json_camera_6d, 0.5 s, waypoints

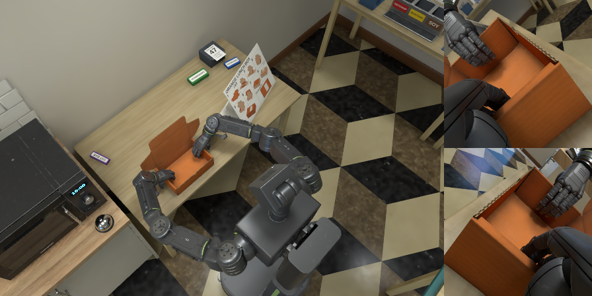R -96 23 1832, 0 50 86, -73 59 -34, 58, tips 13 4 105, 17 75 106, 4 75 105, -10 75 102, -23 75 92. L -270 173 1760, 4 47 88, -72 63 -30, 57, tips 12 -5 104, 17 -75 106, 4 -75 105, -10 -75 102, -24 -76 91. Base. Camera 2437, -2 -48 -87
{"right": {"position": [-0.096, 0.023, 1.832], "rotation": [0.685, 0.629, -0.368, -0.729, 0.592, -0.343], "gripper": 0.058, "thumb": [0.013, 0.004, 0.105], "index": [0.017, 0.075, 0.106], "middle": [0.004, 0.075, 0.105], "ring": [-0.010, 0.075, 0.102], "little": [-0.023, 0.075, 0.092]}, "left": {"position": [-0.270, 0.173, 1.760], "rotation": [0.695, 0.624, -0.358, -0.718, 0.628, -0.301], "gripper": 0.057, "thumb": [0.012, -0.005, 0.104], "index": [0.017, -0.075, 0.106], "middle": [0.004, -0.075, 0.105], "ring": [-0.010, -0.075, 0.102], "little": [-0.024, -0.076, 0.091]}, "base": [0.000, 0.000, 0.000]}

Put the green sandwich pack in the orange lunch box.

{"right": {"position": [-0.059, -0.036, 1.741], "rotation": [0.557, 0.736, -0.385, -0.829, 0.465, -0.310], "gripper": 0.052, "thumb": [0.012, 0.010, 0.105], "index": [0.017, 0.072, 0.106], "middle": [0.004, 0.074, 0.105], "ring": [-0.010, 0.074, 0.102], "little": [-0.023, 0.076, 0.092]}, "left": {"position": [-0.273, 0.137, 1.643], "rotation": [0.863, 0.429, -0.266, -0.501, 0.792, -0.350], "gripper": 0.077, "thumb": [0.012, 0.006, 0.104], "index": [0.017, -0.084, 0.106], "middle": [0.003, -0.085, 0.105], "ring": [-0.010, -0.085, 0.102], "little": [-0.023, -0.084, 0.088]}, "base": [0.000, 0.000, 0.001]}
